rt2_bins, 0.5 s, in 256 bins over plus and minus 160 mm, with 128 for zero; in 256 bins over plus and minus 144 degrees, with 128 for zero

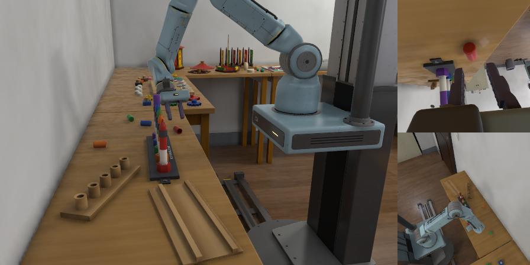R 495 -44 55, -12 57 -82, -98 -20 0, 33. Base. Camera 595 1098 361, -16 -94 -30, -99 17 0

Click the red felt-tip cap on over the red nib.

0 124 137 100 128 128 130 138 128 128 128
